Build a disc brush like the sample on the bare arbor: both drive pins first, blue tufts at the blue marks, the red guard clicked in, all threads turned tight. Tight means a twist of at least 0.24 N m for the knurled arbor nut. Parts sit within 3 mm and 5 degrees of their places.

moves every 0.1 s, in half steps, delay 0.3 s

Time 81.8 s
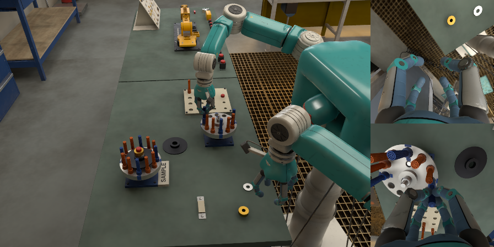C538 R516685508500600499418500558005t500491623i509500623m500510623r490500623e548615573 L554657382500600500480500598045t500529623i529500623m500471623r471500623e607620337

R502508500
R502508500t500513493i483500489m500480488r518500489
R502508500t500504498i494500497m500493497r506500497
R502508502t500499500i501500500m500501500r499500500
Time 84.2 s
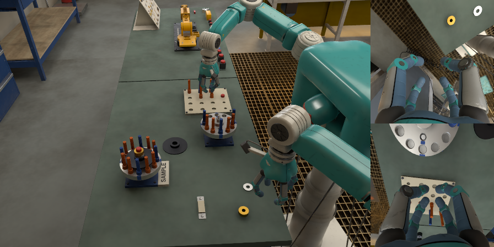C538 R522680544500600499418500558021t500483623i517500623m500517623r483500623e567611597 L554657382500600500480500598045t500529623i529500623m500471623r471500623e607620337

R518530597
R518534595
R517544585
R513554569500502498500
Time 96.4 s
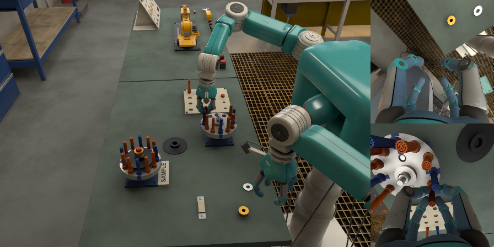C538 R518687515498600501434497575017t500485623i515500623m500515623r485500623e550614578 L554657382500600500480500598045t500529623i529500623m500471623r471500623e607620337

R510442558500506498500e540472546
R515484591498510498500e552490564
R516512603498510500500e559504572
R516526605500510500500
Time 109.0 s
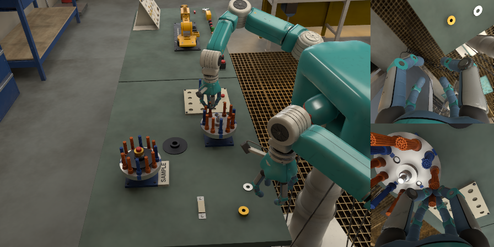C538 R523688522502600501480500598006t500490623i510500623m500510623r491500624e554613583 L554657382500600500480500598045t500529623i529500623m500471623r471500623e607620337

Rm500504500r496500500
Rm500503500r497500500
R502486500i501500501m500502500r497500500
R502466500
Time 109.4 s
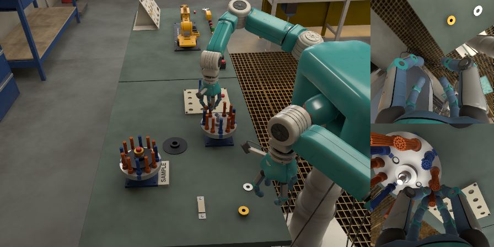C538 R523689522502600501480500598013t500486623i513500622m500513623r488500623e554614583 L554657382500600500480500598045t500529623i529500623m500471623r471500623e607620337

R500442504t500499501m500501500
R500418510
R499424534500496500500t500498500i502500500m500502500r498500500
R495458568500492500500
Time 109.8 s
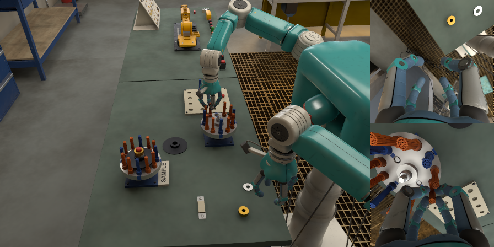C538 R523684522502600501480500598016t500485623i515500623m500515623r484500623e555611584 L554657382500600500480500598045t500529623i529500623m500471623r471500623e607620337

R491494592500490500500r499500500
R490516598500488500500e546506550
R490528598498488500500
R490530596498488502500
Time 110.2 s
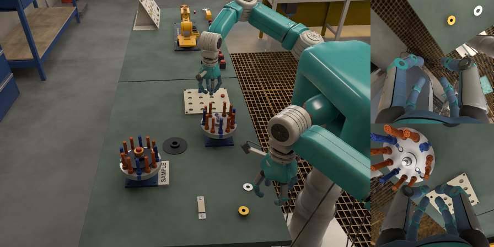C538 R522672530502600501477500597019t500483623i516500623m500517623r483500623e561608590 L554657382500600500480499598045t500529623i529500623m500471623r471500623e607620337

R490532598500488502500
R490530598500488502500
R492530596500488500500
R490530596500490500500
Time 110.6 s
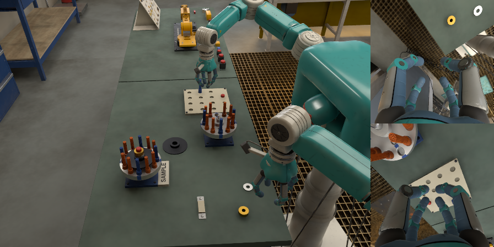C538 R519679554501600499467501594021t500483623i517500623m500517623r483500623e573611602 L554657382500600500480500598045t500529623i529500623m500471623r471500623e607620337

R490530596500490502500
R490532596500488502500
R493538588500488502500
R493552574500490502500
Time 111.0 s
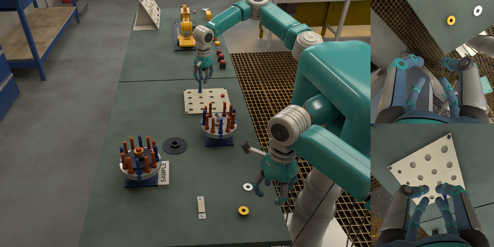C538 R517686575501600499459501591021t500483623i517500623m500517623r483500623e580614607 L554657382500600500480500598045t500529623i529500623m500471623r471500623e607620337

R496556550e490512498
R499550522
R500532502
R502514498
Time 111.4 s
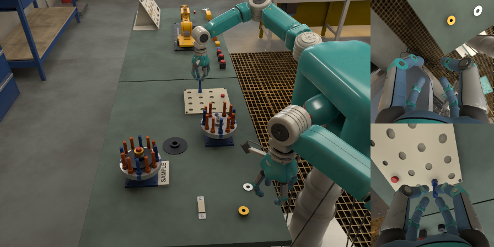C538 R515697593500600499453501588021t500483623i517500623m500517623r483500623e581617609 L554657382500600500480500598045t500529623i529500623m500471623r471500623e607620337

hold
hold
hold
hold
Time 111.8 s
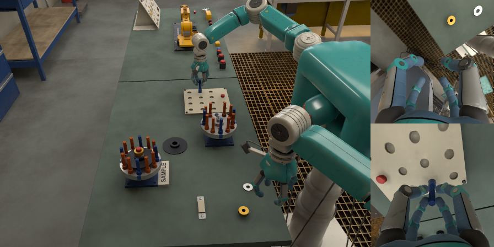C538 R514703595499600499452501588021t500483623i517500623m500517623r483500623e579618608 L554657382500600500480500598045t500529623i529500623m500471623r471500623e607620337

R502498500t500504500i495500500m500495500r505500500
R502500500
Rt500504500i495500500m500495500r506500500
Rt500504501i495500500m500494500r506500500
Rt500504500i495500500m500494500r506500500
R502494500t500505500i494500500m500494500r502500500
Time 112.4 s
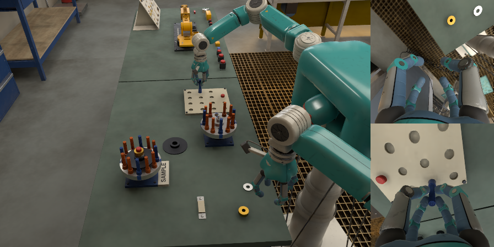C538 R514703594499600499452501588014t500486623i514500623m500514623r486500624e579619608 L554657382500600500480500598045t500529623i529500623m500471623r471500623e607620337

R502476498500498500500t500504497i494500496m500493496r507500496
R504458488t500510494i485500490m500484490r517500490
R512446458500494502500t500515490i479500485m500478484r523500484
R517446427500490500500t500511493i483500489m500482488r519500488
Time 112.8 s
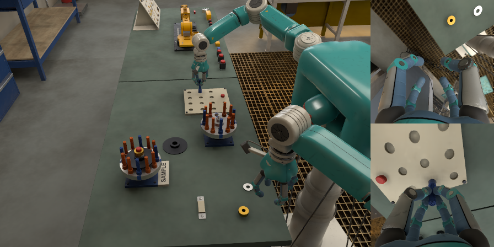C538 R515703594500600499452501588008t500489624i511500625m500511625r489500625e580618608 L554657382500600500480500598045t500529623i529500623m500471623r471500623e607620337

R521456409500488498500i484500490m500483489r518500489
R522468401500488500500
R522472399500486500500
R524474399500486500500
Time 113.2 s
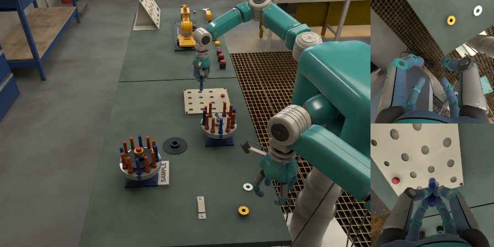C538 R517692583499600499447500585006t500490622i510500623m500509623r490500623e581615608 L554657382500600500480500598045t500529623i529500623m500471623r471500623e607620337

R524474397500486498500e465486475
R524474397498486498500
R524472397498488500500
R524474399500488500500
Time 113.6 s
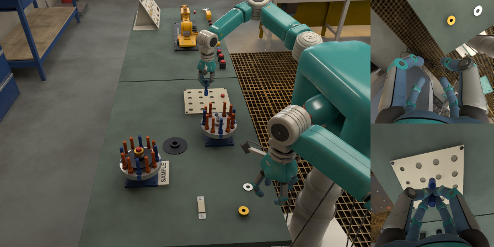C538 R522686560499600500439500579006t500490622i510500623m500509623r490500623e576613604 L554657382500600500480500598045t500529623i529500623m500471623r471500623e607620337

R522480399500486500500
R522490403500486498500
R517508431500492498500e458502456
R512522460498496500500e475504473
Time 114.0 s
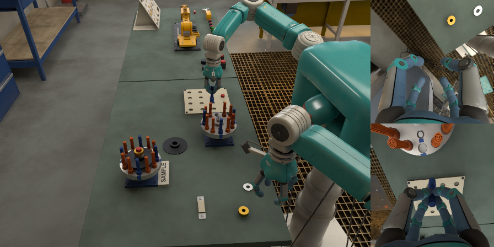C538 R527681538500600499431500572006t500490622i510500623m500509623r490500623e565611595 L554657382500600500480500598045t500529623i529500623m500471623r471500623e607620337

R507518484
hold
hold
hold
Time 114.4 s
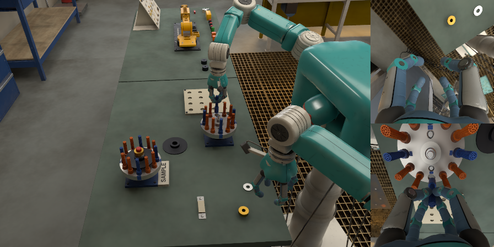C538 R531684524501600499427501568006t500490622i510500623m500509623r490500623e559612589 L554657382500600500480500598045t500529623i529500623m500471623r471500623e607620337

R502500500502498500500
R502504498508498502500
R500506498508500502500
R502506498
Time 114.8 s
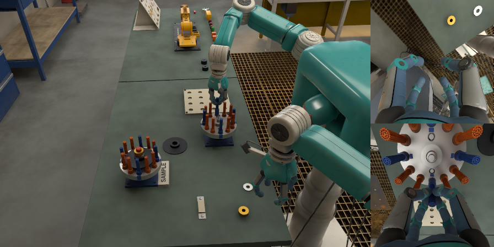C538 R531684524501600499427501568006t500490622i510500623m500509623r490500623e559612589 L554657382500600500480500598045t500529623i529500623m500471623r471500623e607620337

R502508500
R502506502
R502506500t500505497i492500496m500491495r509500495
R502506500t500499500i499500500m500499500r501500500
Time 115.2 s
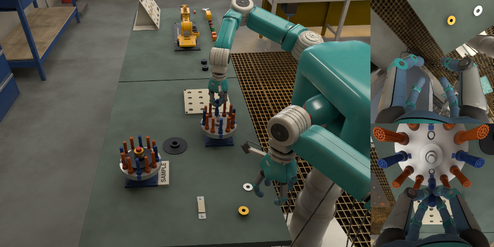C538 R531686524500600503427498568006t500490622i510500623m500509623r490500623e557612587 L554657382500600500480500598045t500529623i529500623m500471623r471500623e607620337

R502504500t500499500i501500500m500501500r499500500
Rt500498500i503500500m500503500r498500500
Rt500497499i503500499m500503499r497500499
hold
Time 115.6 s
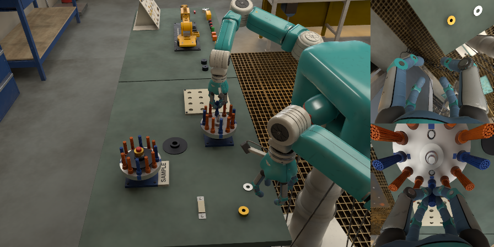C538 R531688524500600503427498568009t500488623i511500623m500511624r489500624e557613587 L554657382500600500480500598045t500529623i529500623m500471623r471500623e607620337

Rt500499500i502500500m500503500r496500500
Rt500499501r497500500
hold
R502488500i501500501m500501500
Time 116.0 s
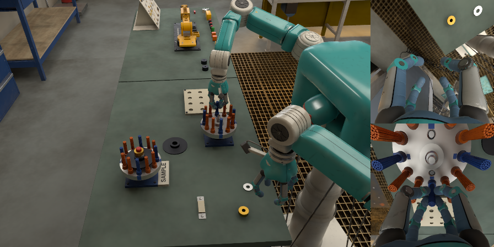C538 R531689524500600503427498568015t500486622i514500623m500514623r486500623e557613587 L554657382500600500480500598045t500529623i529500623m500471623r471500623e607620337

R502468500t500499500
R498442498i501500500
R492418496
R473430483t500492500i509500500m500508500r492500500
R441468464t500484500i516500500m500516500r484500500e472490457
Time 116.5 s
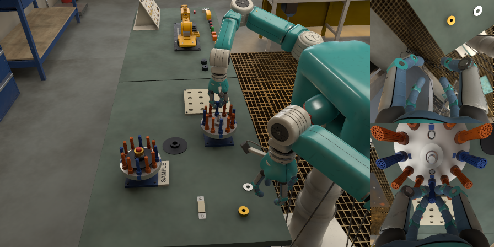C538 R531686524500600503427498568017t500485623i515500623m500515623r484500623e557612587 L554657382500600500480500598045t500529623i529500623m500471623r471500623e607620337

R422504453498500498500i515500500m500515500e456508438
R420528451498502500500t500491500
R422540453498502502500
R424542453
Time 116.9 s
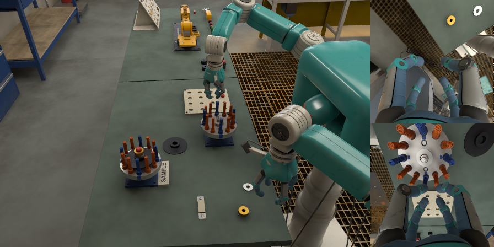C538 R521673518500600503427498568037t500474623i525500623m500524623r475500623e553609579 L554657382500600500480500598045t500529623i529500623m500471623r471500623e607620337

R424542453496500502500
R422542453
R428550455
R435562460498500502500
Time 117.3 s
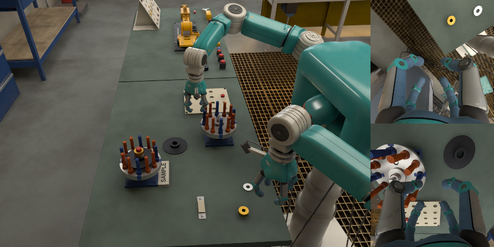C538 R504682507501600501427500569049t500468623i531500623m500531623r468500623e544617563 L554657382500600500480500598045t500529623i529500623m500471623r471500623e607620337

R453576472
R475588485
R490582494
R498562498
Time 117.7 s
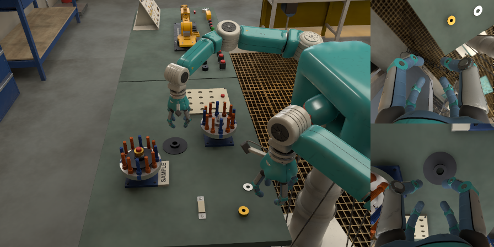C538 R489693499501600499427501569050t500468623i532500623m500531623r468500623e540626550 L554657382500600500480500598045t500529623i529500623m500471623r471500623e607620337

R500536500
R502512502
R502500502
hold
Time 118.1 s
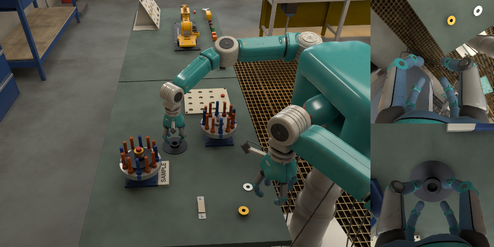C538 R486712496500600499427501569050t500468623i532500623m500531623r468500623e539639542 L554657382500600500480500598045t500529623i529500623m500471623r471500623e607620337

hold
R502504498
R502510496
R502514496
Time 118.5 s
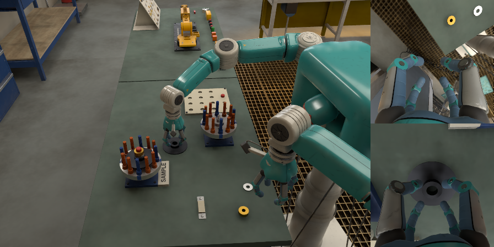C538 R485713497500600499427500569050t500468623i532500623m500531623r468500623e539639542 L554657382500600500480500598045t500529623i529500623m500471623r471500623e607620337

R502512498
R502506500
hold
R502498500
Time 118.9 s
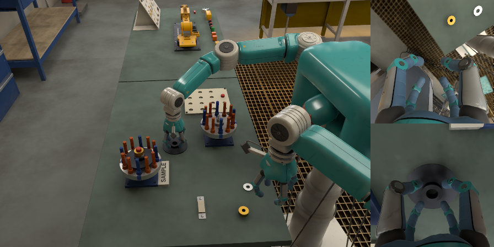C538 R486716496500600499427501569050t500468623i532500623m500531623r468500623e539641541 L554657382500600500480500598045t500529623i529500623m500471623r471500623e607620337

Rt500504500i496500500m500496500r504500500
Rt500510500i490500500m500495500r505500500
Rt500505500i495500500m500495500r505500500
Rt500505500i495500500m500495500r505500500
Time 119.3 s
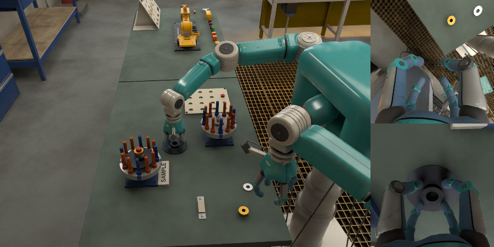C538 R486716496500600499427500569050t500468623i532500623m500531623r468500623e539641541 L554657382500600500480500598045t500529623i529500623m500471623r471500623e607620337

Rt500499500i496500500m500495500r505500500
Rt500501500i498500500m500497500r503500500
Rt500512495i483500493m500483493r516500493
Rt500523488i469500481m500469482r531500482
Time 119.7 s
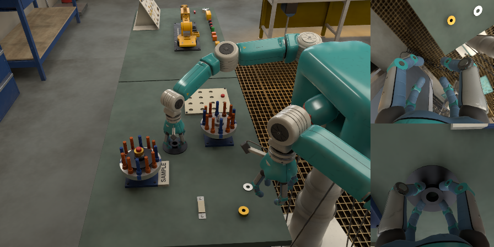C538 R486716496500600499427500569038t500475623i526500623m500527623r473500623e539641541 L554657382500600500480500598045t500529623i529500623m500471623r471500623e607620337

R502494500t500527484i463500474m500463475r537500475
R502474500t500525486i465500477m500465477r534500478
R502448500
R500418500r535500478
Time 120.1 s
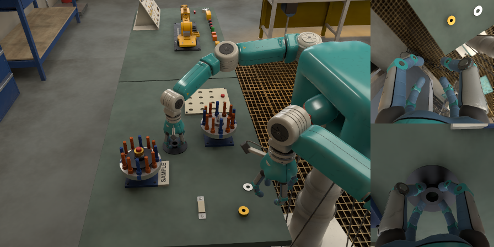C538 R486717496500600499427500569034t500477622i523500623m500524623r476500622e539641541 L554657382500600500480500598045t500529623i529500623m500471623r471500623e607620337

R502396500
R502386500e502434512
R506388502e504436510
R528400507e509438530
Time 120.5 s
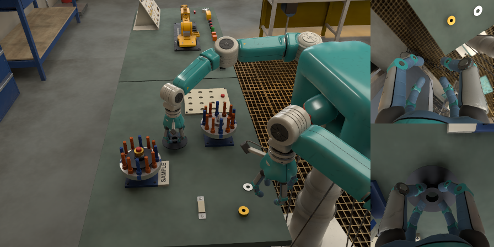C538 R485704496500600499427500569033t500477622i523500622m500524622r476500622e539632544 L554657382500600500480500598045t500529623i529500623m500471623r471500623e607620337

R556416514
R581444525
R597468528
R605486530500498498500
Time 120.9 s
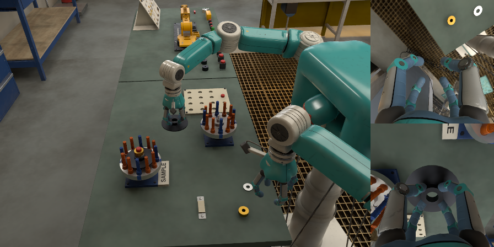C538 R490682497500600499427500569033t500477622i523500622m500524622r476500622e541618551 L554657382500600500480500598045t500529623i529500623m500471623r471500623e607620337

R605490530
R605494530
R601498528e530480553
R579506521500498498500
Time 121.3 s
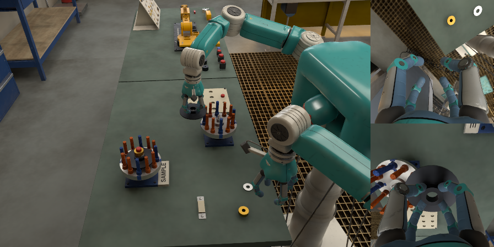C538 R511676503500600499427500568033t500477622i523500622m500524622r476500622e547612568 L554657382500600500480500598045t500529623i529500623m500471623r471500623e607620337

R552512514
R526508507
R508500502500500500500
hold
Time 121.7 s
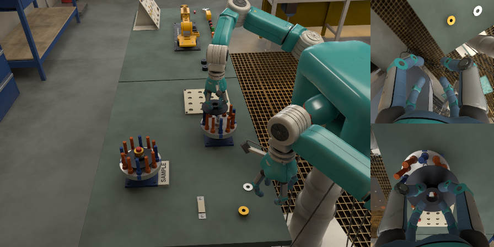C538 R530678509500600499426501567033t500477622i523500622m500524622r476500622e552609577 L554657382500600500480500598045t500529623i529500623m500471623r471500623e607620337

hold
hold
R502500496
R502504496
R502506498
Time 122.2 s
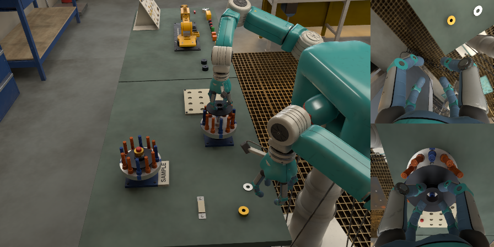C538 R531679509500600499426501567033t500477622i523500622m500524622r476500622e552609578 L554657382500600500480500598045t500529623i529500623m500471623r471500623e607620337

R502506500
R502504500
R502504500
R502506500
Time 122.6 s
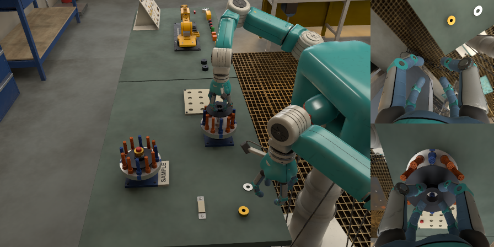C538 R531681509501600499426501567033t500477622i523500622m500524622r476500622e551611577 L554657382500600500480500598045t500529623i529500623m500471623r471500623e607620337

R502506500
R502506500
R502506500i466501478r534501478
R502506500
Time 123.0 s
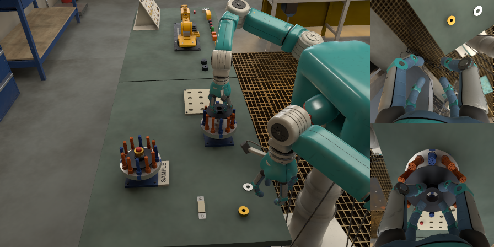C538 R531683509501600500426501567033t500477622i523500622m500524622r476500622e551611577 L554657382500600500480500598045t500529623i529500623m500471623r471500623e607620337

R502504500i466501478r534501478
R502504500i466501477r534501478
R502506500i466501477r534501478
R502506500i466501477r534501478
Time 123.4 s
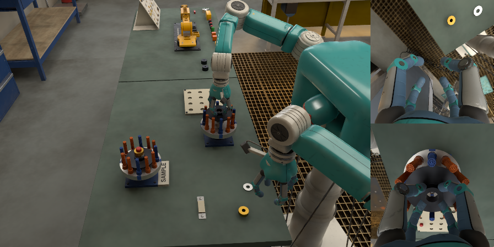C538 R531685509501600499426501567033t500477622i523500622m500524622r476500622e550613577 L554657382500600500480500598045t500529623i529500623m500471623r471500623e607620337

R502506500t500525486i466501477r534501478
R502506500i465501477r534501477
R502504500i465501477r534501477
R502504500500500500500i466501477r534501478
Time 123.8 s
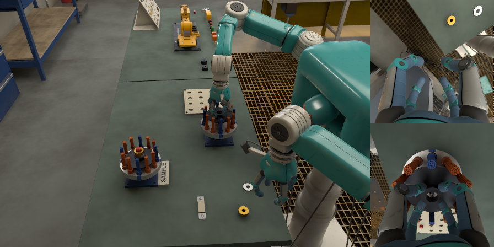C538 R531687509501600499426501567033t500477622i523500622m500524622r476500622e550614576 L554657382500600500480500598045t500529623i529500623m500471623r471500623e607620337

R502506500i465501477r534501478
R502506500i465501477r534501478
R502504500i465502477r534502478
R502504500i465502477r534502478
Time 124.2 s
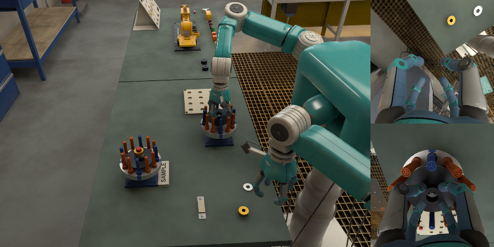C538 R531690509501600500426501567033t500477622i523500622m500524622r476500622e549615576 L554657382500600500480500598045t500529623i529500623m500471623r471500623e607620337

R502506500i466502477r534502478
R502506500i466502477r534502478
R502508500t500519490i472501485m500472485r527501485
R502504500t500507497i490501496m500490496r510501496
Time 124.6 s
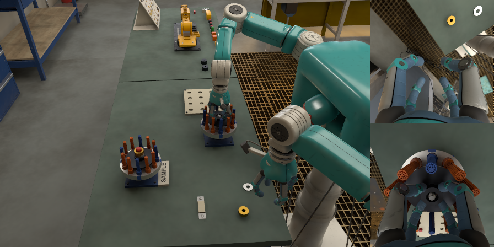C538 R531692509501600500426501567033t500477622i523500622m500524622r476500622e549616576 L554657382500600500480500598045t500529623i529500623m500471623r471500623e607620337

R502500500t500499500i501500500m500501500r499500500
Rt500498500i502500500m500502500r498500500
Rt500497500i503500500m500503500r498500500
Rt500497500i503500500m500503500r497500500
